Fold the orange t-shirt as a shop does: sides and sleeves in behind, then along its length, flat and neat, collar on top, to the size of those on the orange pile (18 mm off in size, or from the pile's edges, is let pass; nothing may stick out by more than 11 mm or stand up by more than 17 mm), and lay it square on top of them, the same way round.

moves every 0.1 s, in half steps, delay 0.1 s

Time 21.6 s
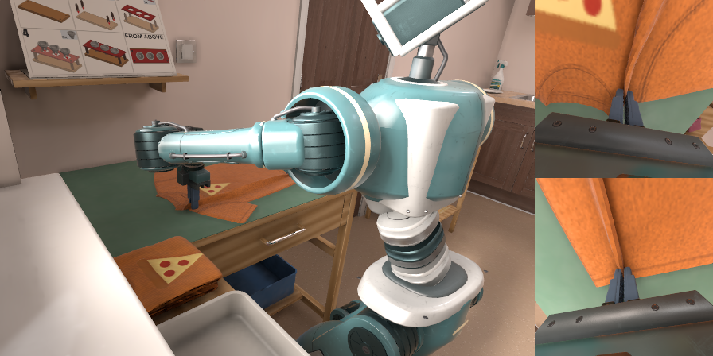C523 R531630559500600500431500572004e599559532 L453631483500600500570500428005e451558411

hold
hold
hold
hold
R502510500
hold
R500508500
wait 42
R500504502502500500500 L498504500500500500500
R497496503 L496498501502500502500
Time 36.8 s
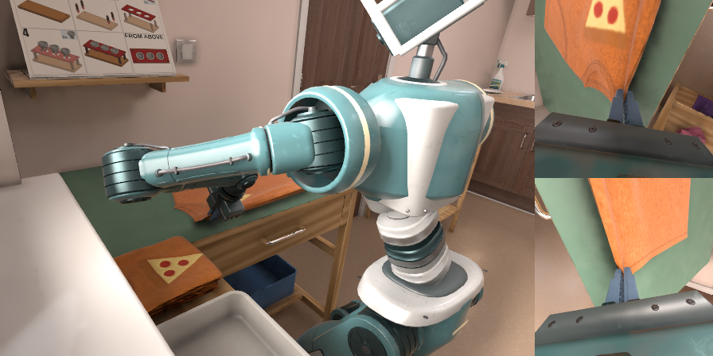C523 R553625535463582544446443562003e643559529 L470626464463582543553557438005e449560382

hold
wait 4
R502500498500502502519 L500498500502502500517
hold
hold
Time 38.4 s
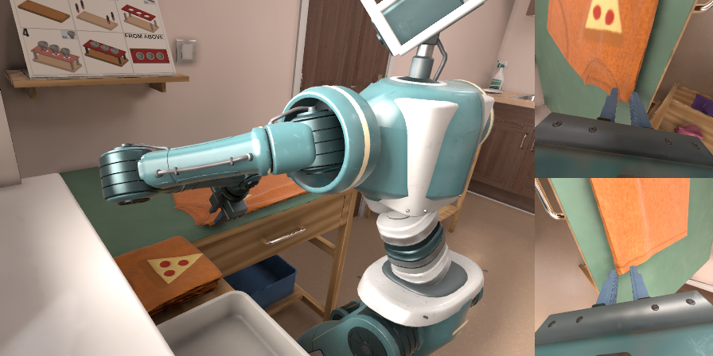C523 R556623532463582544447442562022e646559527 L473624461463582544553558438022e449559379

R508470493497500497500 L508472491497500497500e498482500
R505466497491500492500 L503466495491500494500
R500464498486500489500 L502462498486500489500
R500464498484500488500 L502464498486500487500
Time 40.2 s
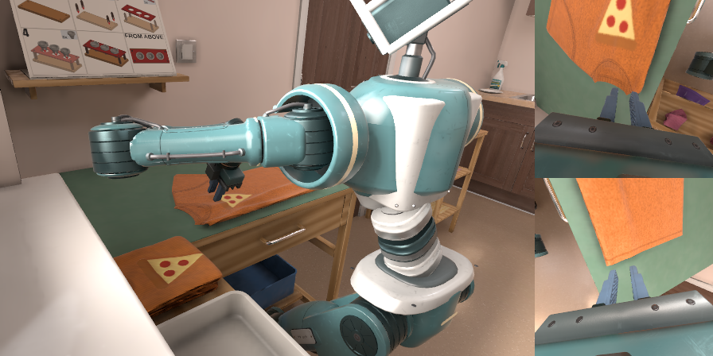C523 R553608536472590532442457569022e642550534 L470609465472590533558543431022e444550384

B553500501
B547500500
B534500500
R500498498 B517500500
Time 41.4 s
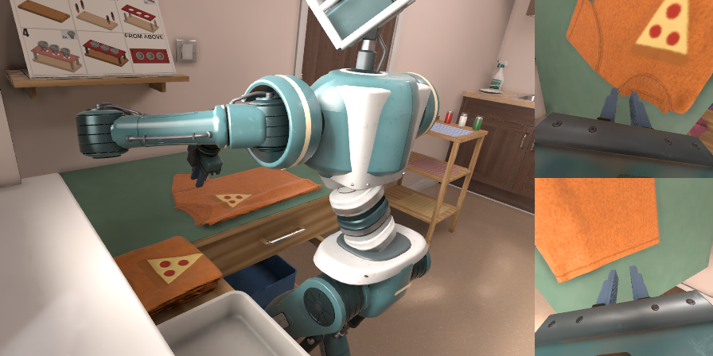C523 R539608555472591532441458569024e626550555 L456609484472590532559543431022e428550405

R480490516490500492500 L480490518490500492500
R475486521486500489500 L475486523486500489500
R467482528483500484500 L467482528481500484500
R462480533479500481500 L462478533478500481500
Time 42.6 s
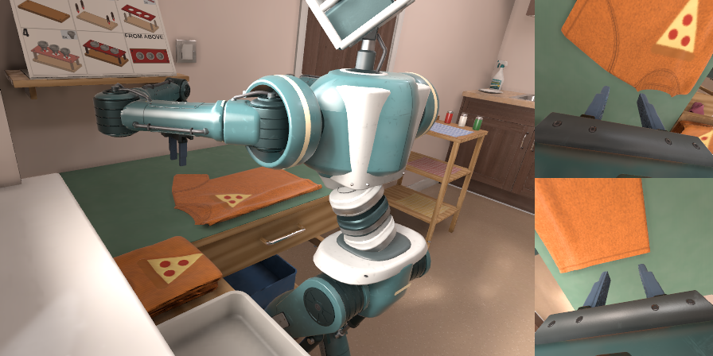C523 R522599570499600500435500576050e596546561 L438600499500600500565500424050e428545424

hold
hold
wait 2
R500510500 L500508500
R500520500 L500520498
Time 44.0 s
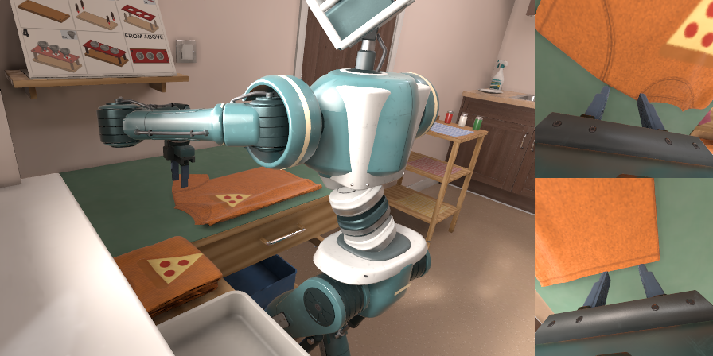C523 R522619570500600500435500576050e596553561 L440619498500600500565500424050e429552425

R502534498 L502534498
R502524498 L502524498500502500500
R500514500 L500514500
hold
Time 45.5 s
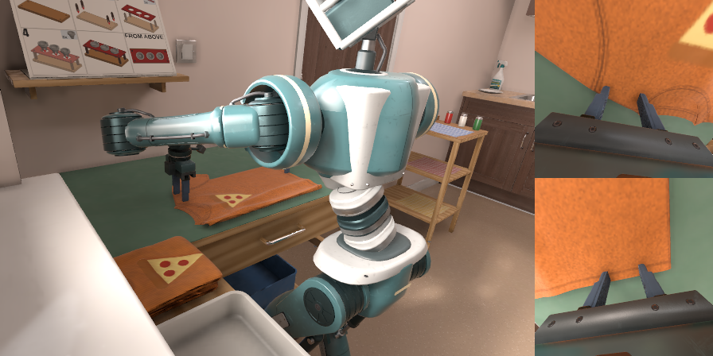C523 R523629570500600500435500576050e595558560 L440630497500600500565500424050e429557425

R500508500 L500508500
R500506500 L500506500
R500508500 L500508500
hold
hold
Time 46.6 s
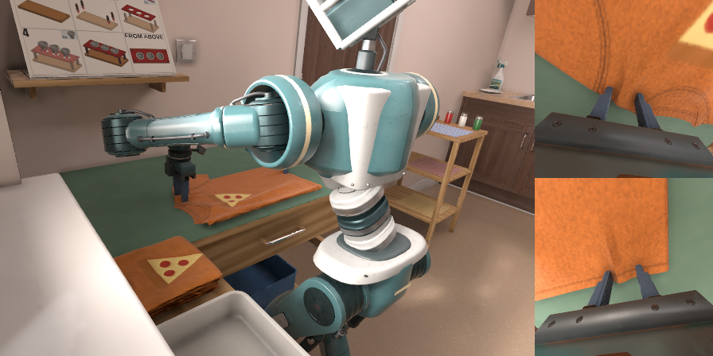C523 R523630570500600500435500576039e595558560 L440630497500600500564500424037e429557426

R500506500498500500490 L500508500498498500490
R500508500500500500495 L500508500500500500500
L500506498500500500497
R502508498500500500497
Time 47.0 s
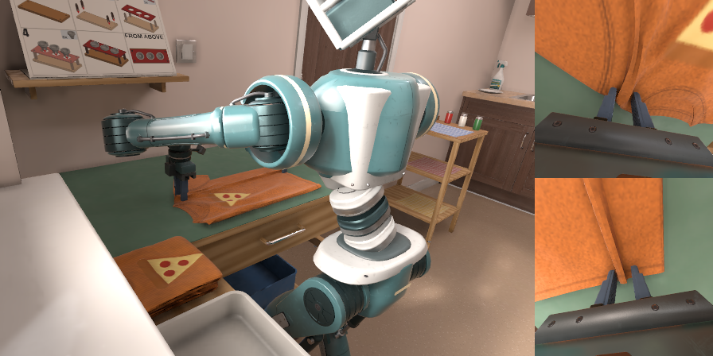C523 R523630570500600500435500576026e595558560 L440630498500600500565500424025e429557426

L498508500
hold
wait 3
R502508500498500500503
hold
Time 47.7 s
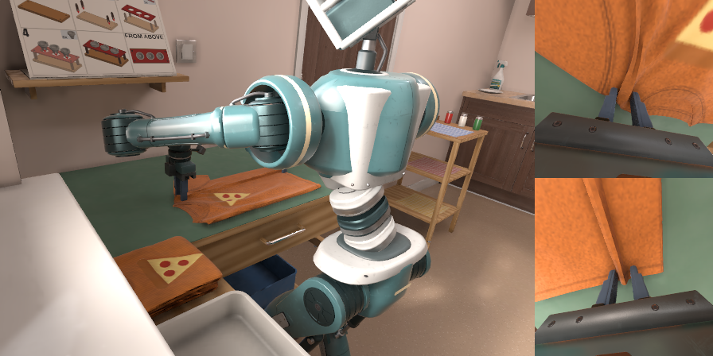C523 R523630570499600501435499576023e595558560 L440630498500600500565500424024e429557426

hold
R502508498500500498497
hold
R500508500
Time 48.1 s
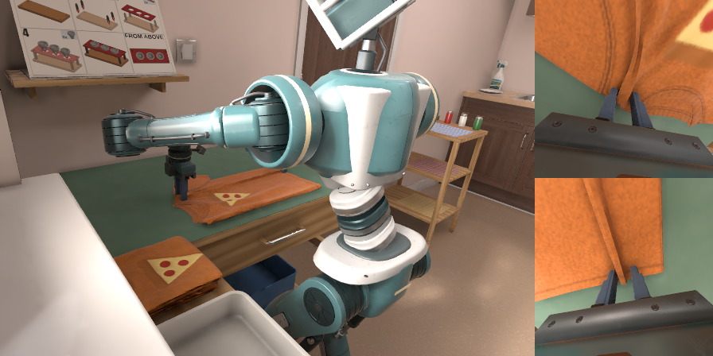C523 R523630570500600500435500576023e595558560 L440630498500600500565500424024e429557426

hold
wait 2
R500508500498500500503
hold
R502508500500500500500
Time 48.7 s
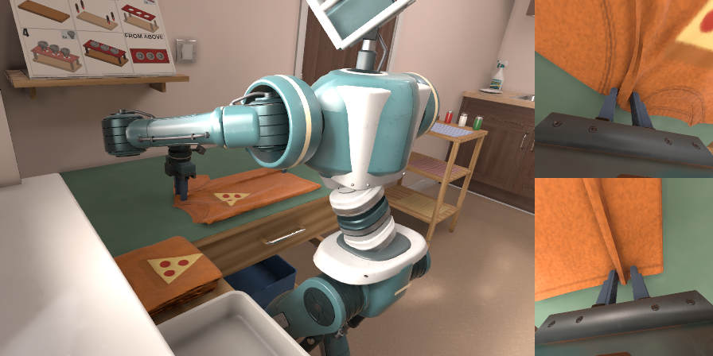C523 R523630570500600500435500576025e595558560 L440630498500600500565500424024e429557426

R502508498500500500497
hold
hold
R500508500
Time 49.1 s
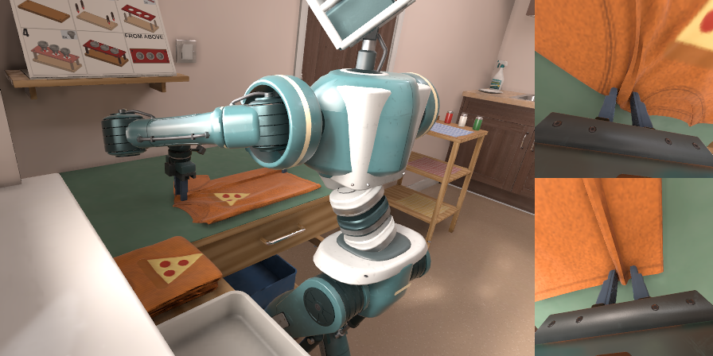C523 R523630570500600500435500576023e595559560 L440630498500600500565500424024e429557426

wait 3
R502508500500500500490 L498506500500500500490
R502508500500500500490 L498506500500500500490
R502508500500500500490 L500508500500500500490
R500508498498500500493 L500508498500500502493
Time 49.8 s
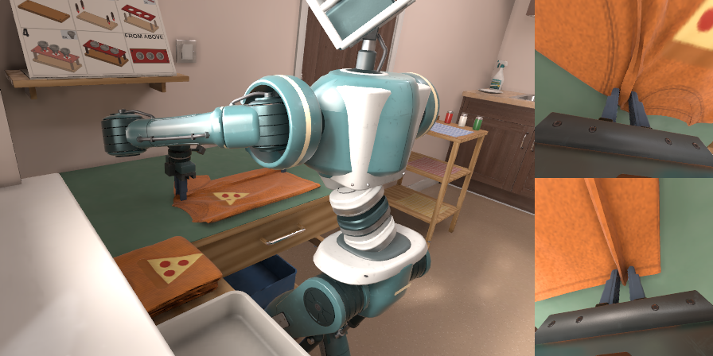C523 R523630570500600500435499576014e595559560 L440630498500600500565500424015e429557426

R500508498498500500495 L500508498500500502493
L500508498498500500493
hold
L498508500500500500495
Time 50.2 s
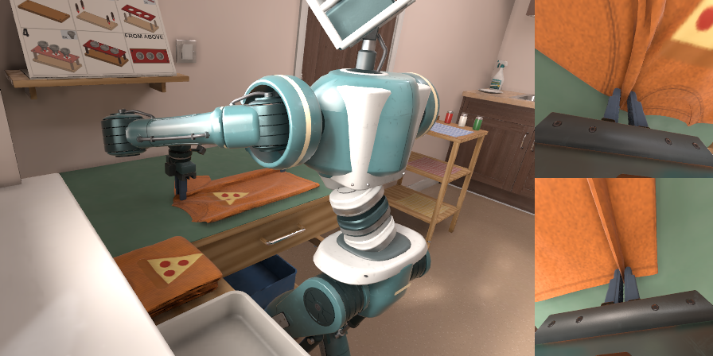C523 R523630570500600500435500576005e595559560 L440630498500600500565500424011e429557426

R502510500500500500490 L498506500500500500500
hold
R502508498 L498508500
hold
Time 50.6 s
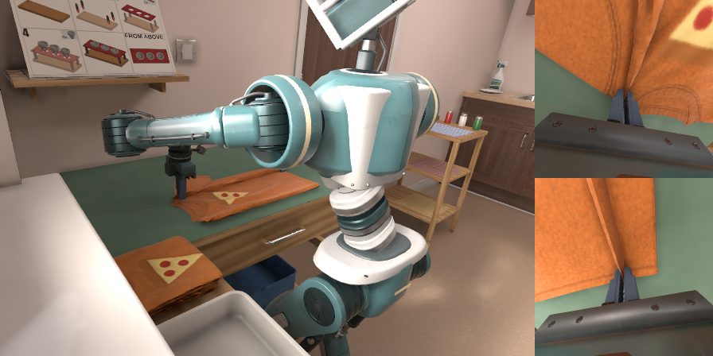C523 R523630570499600500435499576004e595559560 L440630498500600500565500424005e429557426

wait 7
R500510500
hold
hold
R502508500
hold
hold
hold
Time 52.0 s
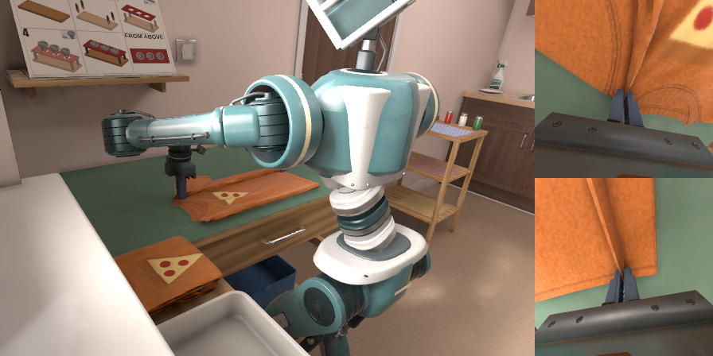C523 R523630570499600500435499576004e595559560 L440630498500600500565500424005e429557426

hold
hold
hold
L498506500
hold
L498508500
hold
hold
hold
hold
R500510500
hold
hold
R502508500
hold
hold
hold
L498506500
hold
L498508500
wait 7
L498506500
hold
L498508500
hold
hold
R500506500498500498500 L498504500
R502500498 L498498498498500500500
R502492498497500497500 L498492498496500499500
R502484498497500497500 L500484498497500497500
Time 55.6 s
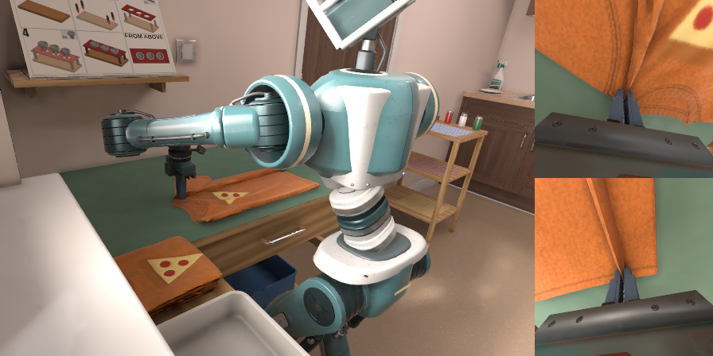C523 R523630570500600500435500576004e595559560 L440630497500600500565500424005e429557426

R502476498497500497500 L502474498497500497500
R503470497497500497500 L503470497497500497500
R505468497495500495500 L503468495495500497500
R505468495495500495500 L504468493495500497500
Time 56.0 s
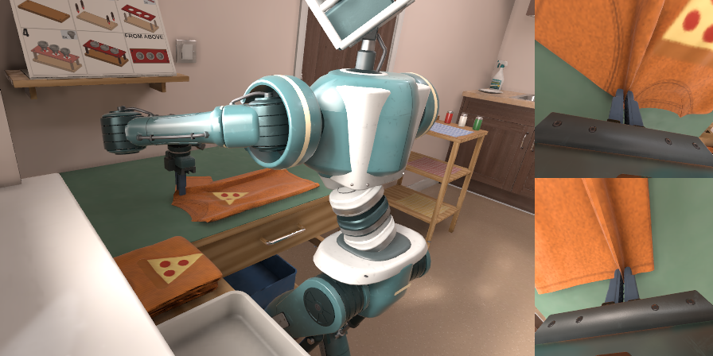C523 R524625569502600497435504576004e595557560 L441626497502600497565496424005e429555426

R506468493495500495500 L506468493495500497500
R506466493495500495500 L506468493495500495500
R508466491495500495500 L508466491495500495500
R508466490495500495500 L509466488495500495500
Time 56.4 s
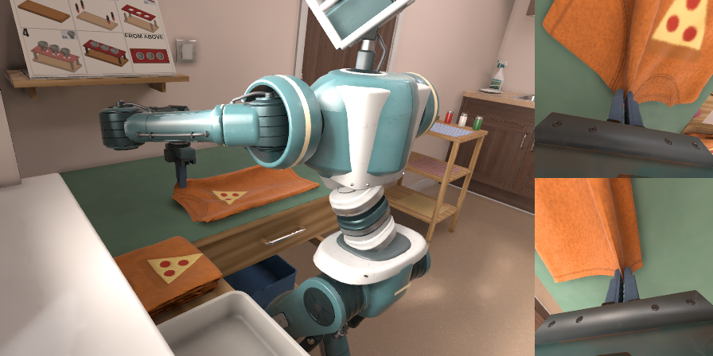C523 R525618568506600493435509576004e595554560 L442619496505600493565492424005e429553426

R511466488495500495500 L511466486495500497500
R513466486495500495500 L511466486495498497500
R513466486495500497500 L514466484495498495500
R514466484495500497500 L514466484495500495500
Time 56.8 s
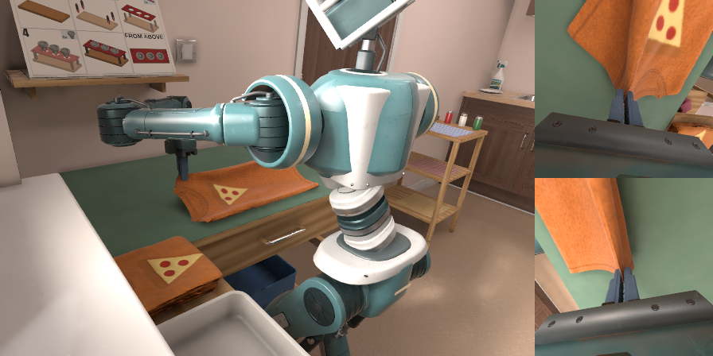C523 R527611565509599490436514575004e595551561 L444611493508599490565487425005e428550425

R516466483495500495500e508480502 L514466483495502497500
R516468483495500495500 L514468481495500497500
R516468481495500495500 L517468479495500495500e498480491
R519468479495500497500 L517468479495500495500e498484489
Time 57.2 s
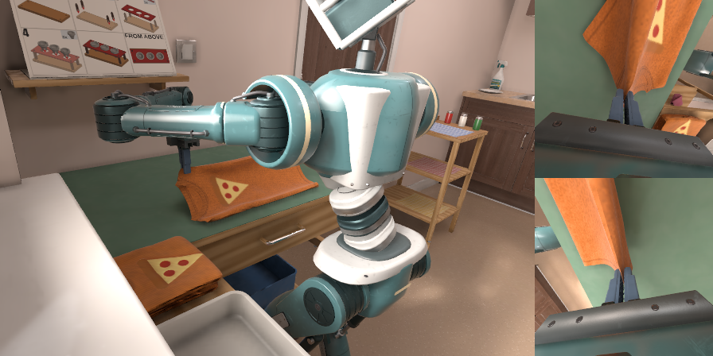C523 R530603562512598487436518575004e597548561 L447604489511598486564483425005e428548423

R519468478495500497500 L519468478495500497500e498488489
R519468478495500495500 L521470478495500497500e498490489
R519474478495500495500 L519474478
R516476483497500497500 L514478481497500497500
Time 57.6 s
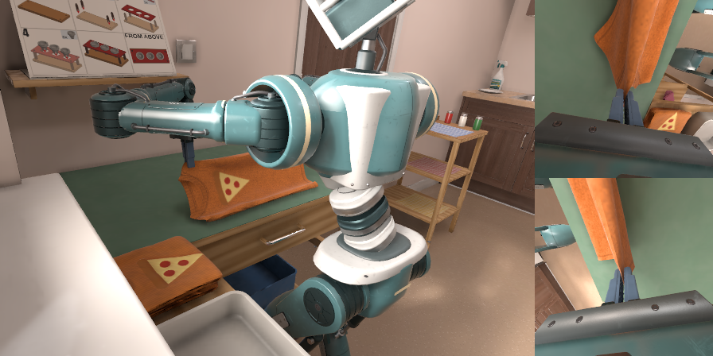C523 R534597557515597483437522574004e600545561 L451597485514598483564478426005e428545421

R513484486 L511484486
R508490490498500498500 L508490491498500498500
R506496493 L505494495
hold
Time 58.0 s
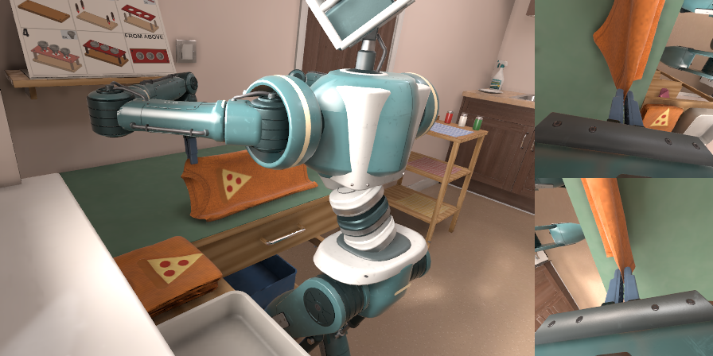C523 R537593554516597482437524574004e602544561 L454594481515597482563476426005e427544419

hold
R500500502
hold
hold
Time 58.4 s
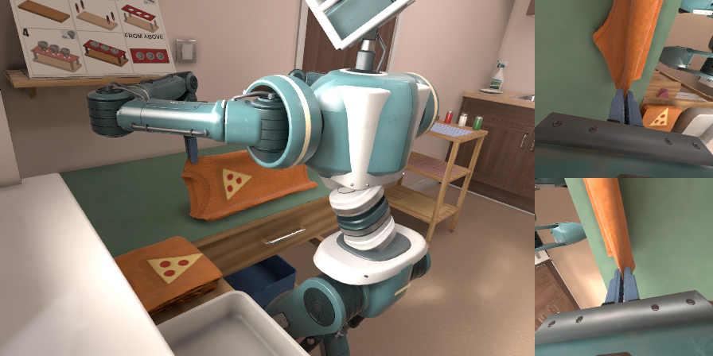C523 R537593554516597481437525574004e602544561 L454593481515597482563476426005e427544419

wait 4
R505494495 L503496495
R508488491 L508490491498500500500
R513482486498500500500 L514482484
R516478481 L516478481
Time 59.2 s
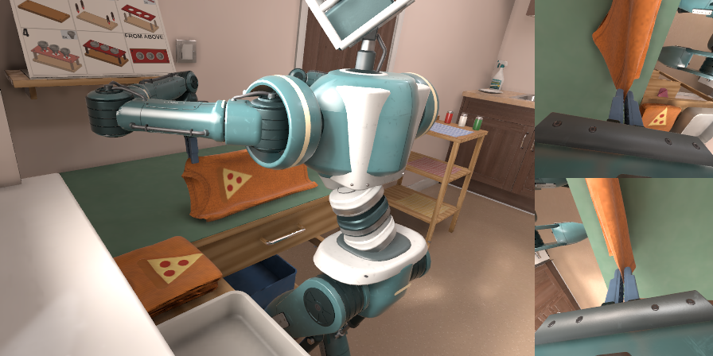C523 R538592553516597482437525574004e603544561 L455592480516597481563476427005e427543418

R522474474 L520474474498500498500
R527472471498500500500 L525474471
R529474469497500497500 L528476467498500498500
R528478467 L528480467
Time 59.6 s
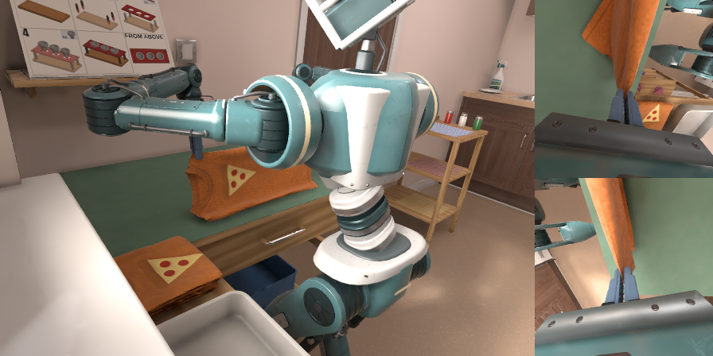C523 R542586548516597481437525574004e607542560 L459587475517597480563474427005e427542415

R525484471 L525484471497500497500
R522488476 L522488476
R516492483 L516492483
R511496488498500498500e511490498 L511496486
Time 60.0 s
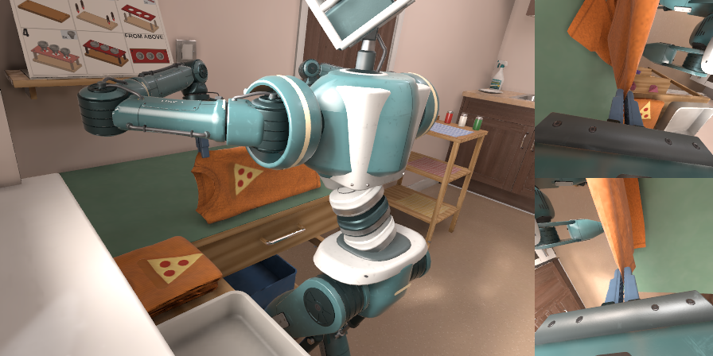C523 R547583542517596480437527573004e611541560 L464584469518596479563472427005e427541412

R506498493e506492499
R503500497498500500500
L500500500
hold
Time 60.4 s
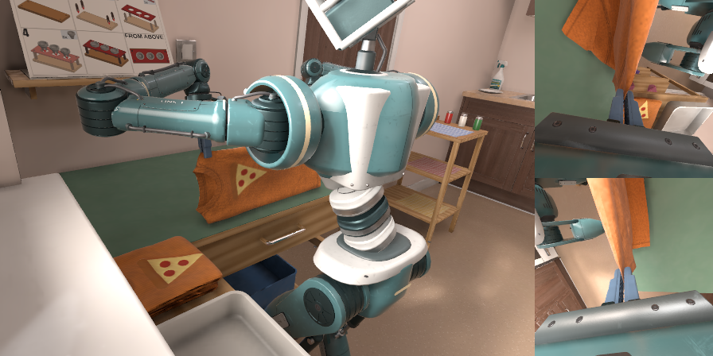C523 R549582540518596479437528573004e612540559 L466583467518596479563472427005e427541411

hold
hold
hold
hold
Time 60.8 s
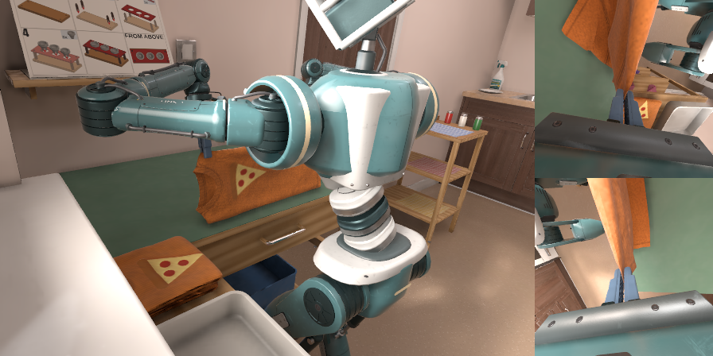C523 R549582540518596479437528573004e613540559 L466583467518596479563472427005e427541411

hold
hold
hold
hold
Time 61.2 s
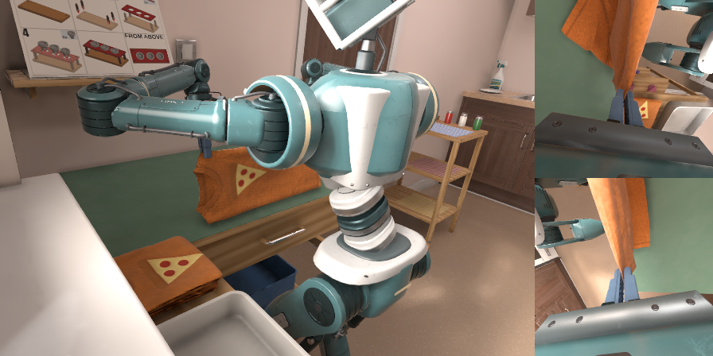C523 R549582540518596479437528573004e613540559 L466583467518596479563472427005e427541411

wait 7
R502494498 L502496498
R505490495 L505490495
R508484491 L508484491
R508482490 L509482488
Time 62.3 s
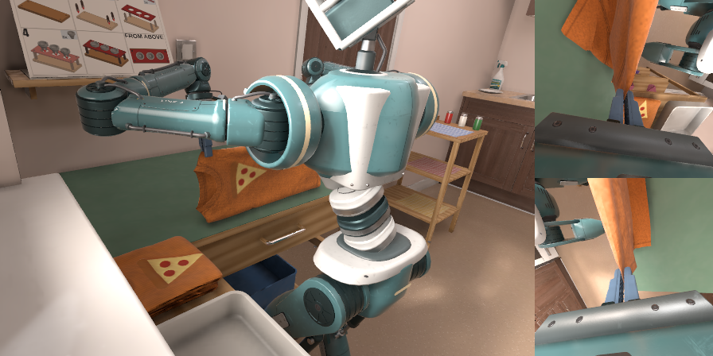C523 R549581539518596479437528573004e613540559 L466582467518596479563472427005e427541411

R511480488 L509480486
R511480488 L509478488e502482492
R508482491500500498500 L508482491e501486496
R506488493e502484498 L508488493
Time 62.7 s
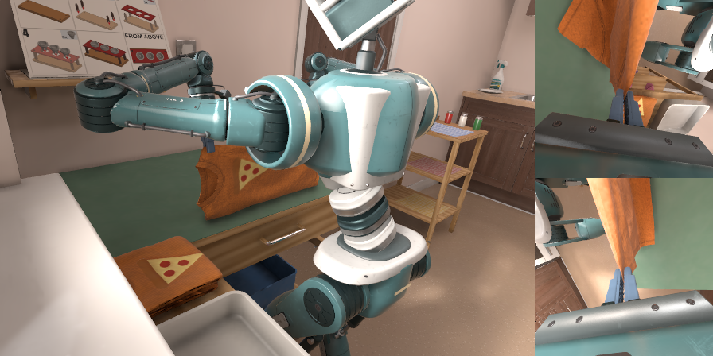C523 R551577537518596479437527573004e614538559 L468577464518596479563472427005e428538409

R503494497
L500498498
hold
hold
hold
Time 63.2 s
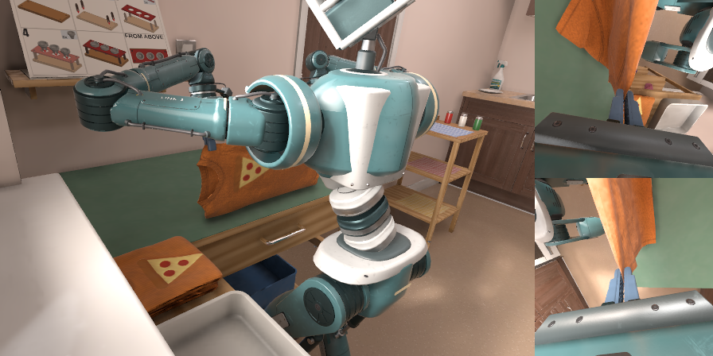C523 R552576536518596479438528573004e615536559 L469576463518596479563472427005e428538409

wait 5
R500502500 L500502500
R500506500 L500506500
R500512500 L500512500498500500500
R500516500498500500500 L500516500
R500520500 L500518500
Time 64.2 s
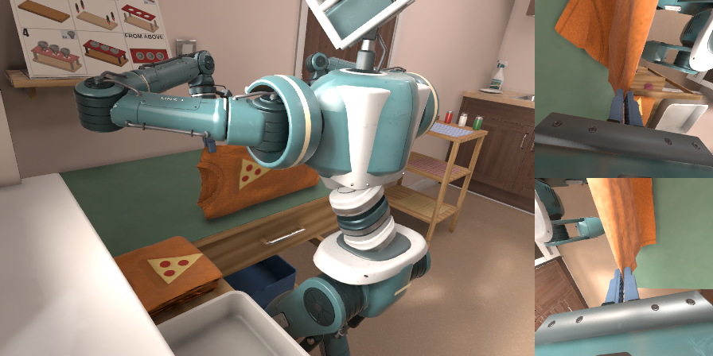C523 R552577536518596479438528573004e615537559 L469578463518596478563471427005e428538409

R500522500498500498500 L498522500498500498500
R502524500497500497500 L498524500
R500526500497500497500 L498526500498500498500
R500526500497500497500 L500526502497500497500
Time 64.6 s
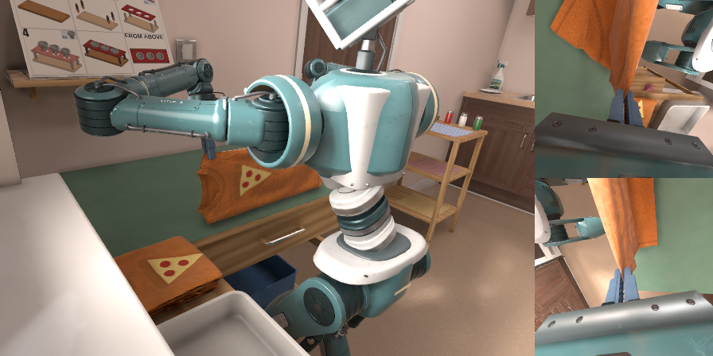C523 R552582536519595477438530572004e615539559 L469583464520595477562470428005e428540408

R498526502497500497500 L498526502
R494528507497500497500 L494526507497500497500
R492530510497500495500 L492528510495500497500
R487530514495500495500 L489530514495500497500
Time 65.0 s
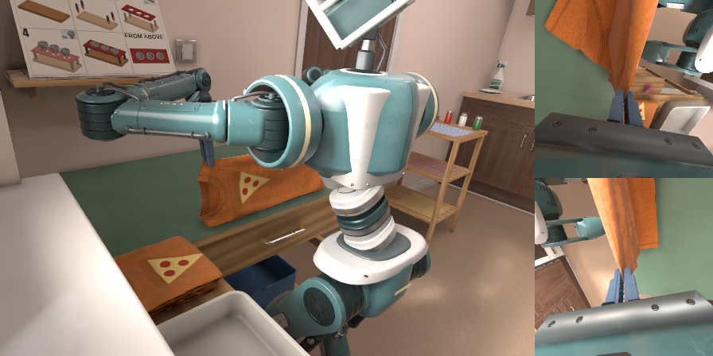C523 R551588537521594475439533572004e614542559 L468589464522594475561467428005e427542409

R484528517495500495500 L486530517495500495500
R484528519495500495500 L484530519495500495500
R483530521495500497500 L481528521495500497500
R484530519495500497500 L483528521495500497500
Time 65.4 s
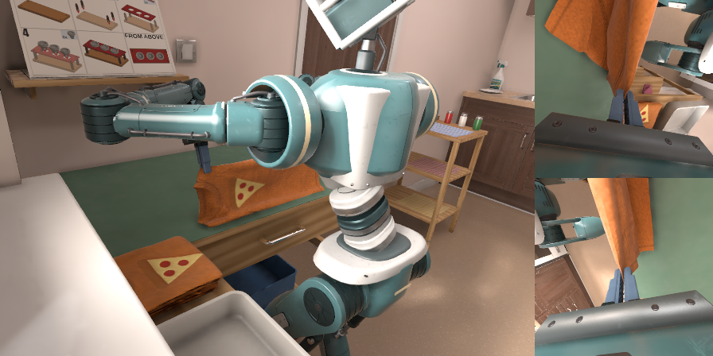C523 R548594541525592471440538570004e609544560 L465595468525593471560462430005e427545413

R484530519497500497500 L484528519497500495500
R484528519497500495500e475508503 L484530517497500495500
R484528519497500497500e475502503 L484528517497500497500
R484528519497500497500e477508501 L484528519496500499500e501504523
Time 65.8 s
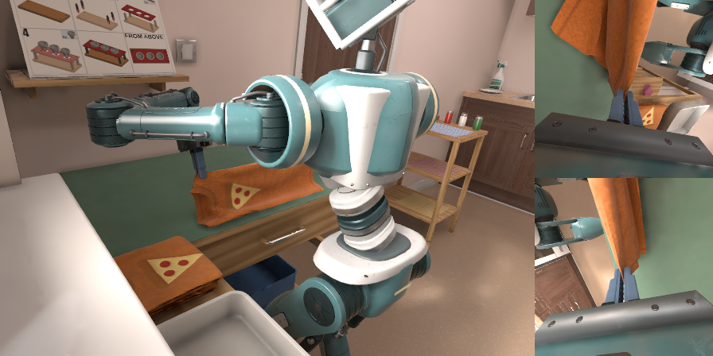C523 R545600545528591468441542569004e605547561 L462601472528591468559458431005e427548417

R484528519497500497500 L484528519497500497500
R484528519497500497500 L483526521497500497500
R484528519497500497500 L484528519497500497500
R484528519497500497500 L483526521497500497500
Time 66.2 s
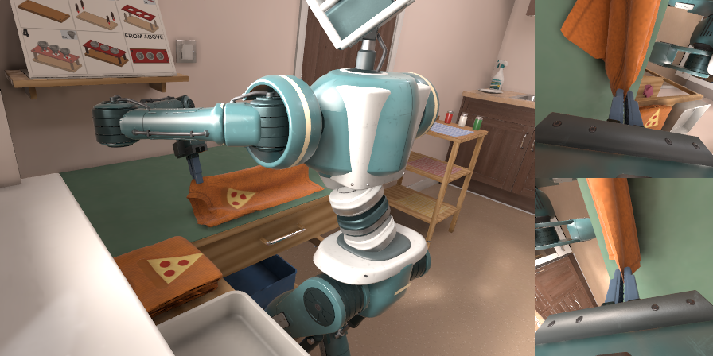C523 R541606549529589466442545568004e599550561 L458607476529589466558455432005e428550421

R484528519497500497500 L483526521
R484524517498500498500 L484524519498500498500
R486518516498500498500 L486520516498500498500
R490514510 L492514510
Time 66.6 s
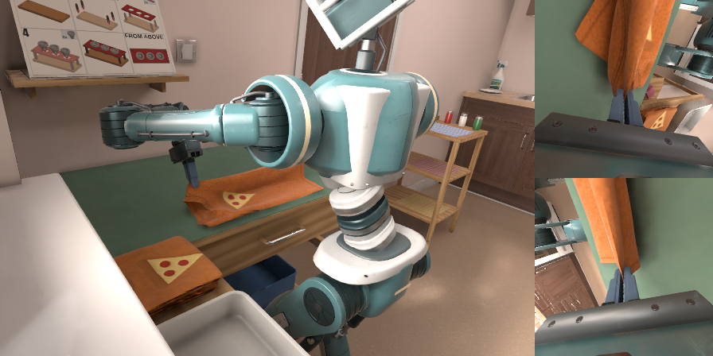C523 R538612553531588464443548567004e594552561 L454613480531588464557452433005e429553426

R494510509 L494510507498500500500
R497506505 L495506505
L498502502
hold
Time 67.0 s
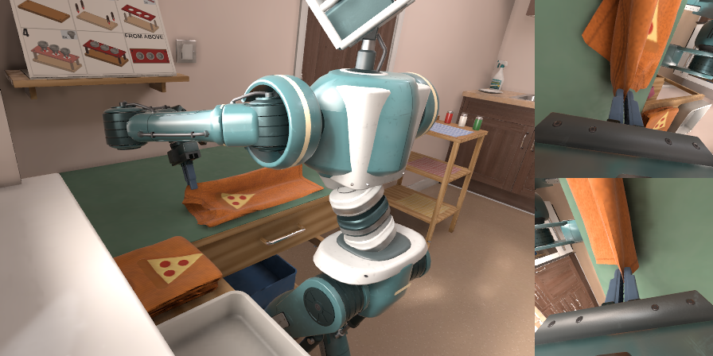C523 R536614554531588464443548566004e591554560 L453615482531587463557451434005e429554429

hold
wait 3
R498500502498500498500 L497500503
R495502505 L494502507
R492506510 L492506510
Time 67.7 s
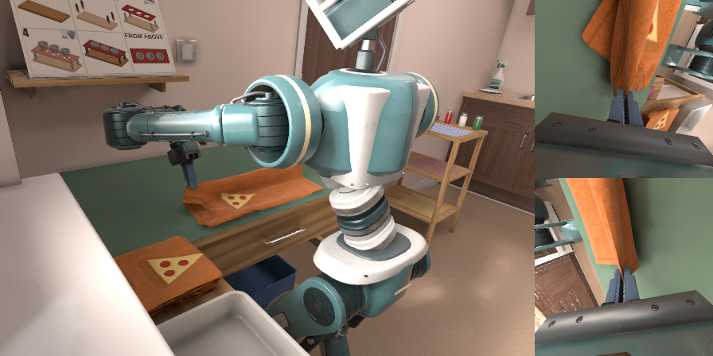C523 R536614555532588463443548566004e591554560 L453614482531588463557452434005e429554429

R489508512 L489508512
R487510514498500500500 L488510516498500498500
R486512517 L486512517
R486512519498500498500 L486512519
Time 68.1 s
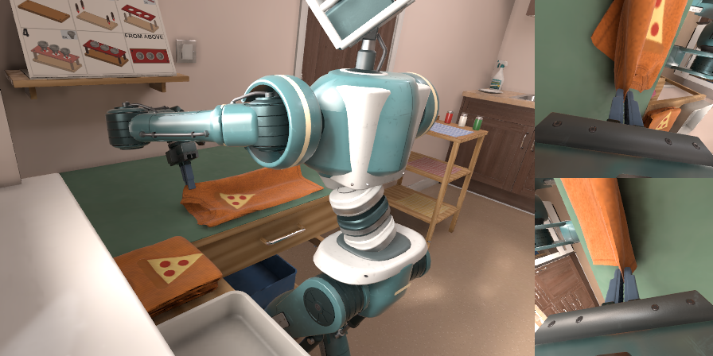C523 R534615557532587463443549566004e588555560 L451616485532587463557451434005e430555431

R486512517498500498500 L484512517
R486514516 L486514517
R486516516 L486516516
R487518514 L488516516
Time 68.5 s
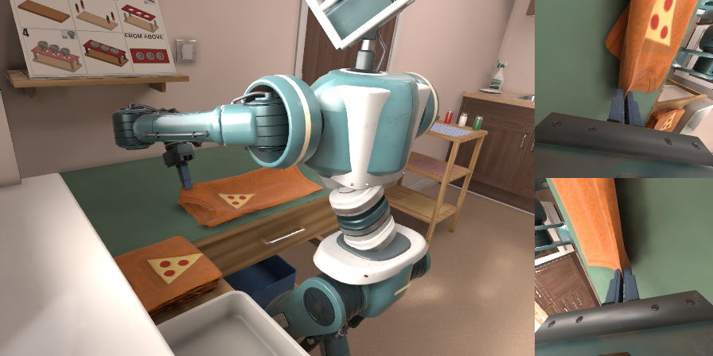C523 R531618561533586462444551566004e582556559 L448619488532587463557451434005e431556436

R489518514 L489516514
R489516512 L491516512
R492512510 L492514509
R494510507 L492510507
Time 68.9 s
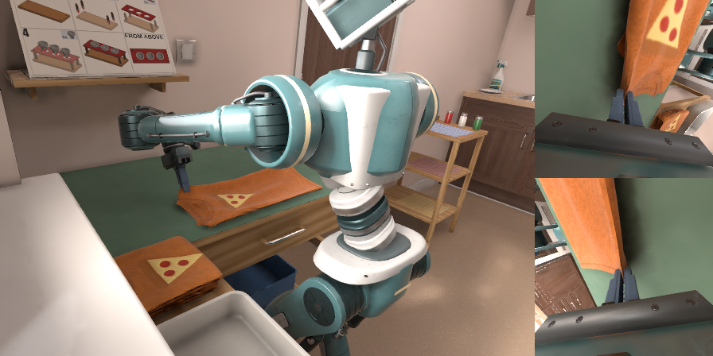C523 R528622564533586462444550566004e578558558 L445622491532587462557451434005e433558439

R497508503 L495506505
R498504502
L500502502
L500500500500500498500
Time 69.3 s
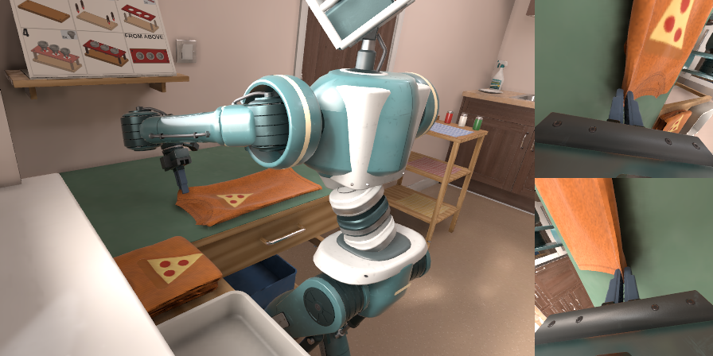C523 R527623565533586462444550566004e576559557 L444624492532587463557451434005e434558441

L500500500
hold
hold
hold
R499502504 L500502502
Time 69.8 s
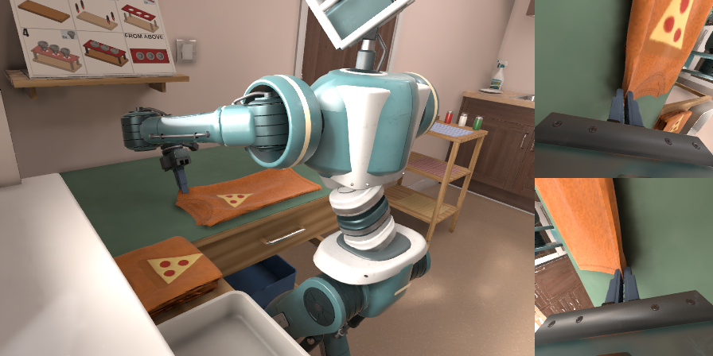C523 R527623565533586462444550566004e576559557 L444624492533587463556450434005e434559441

R497504505 L497504505498500500500
R492508509 L492508509
R492508510 L492508509
R494506509 L492508507
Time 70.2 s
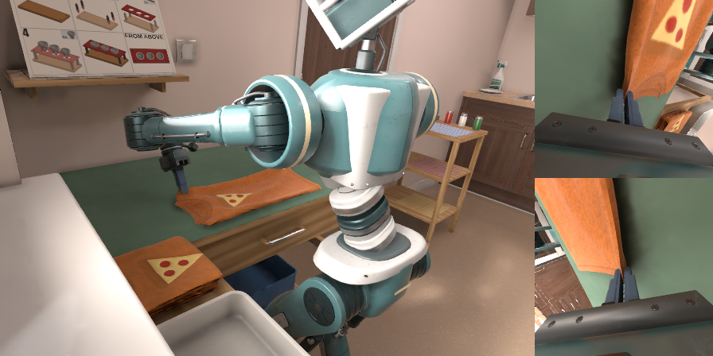C523 R526624566533586462444550566004e574559556 L443625494533586462556450434005e434559442

R494504507 L494506507500500502500
hold
hold
L498500500
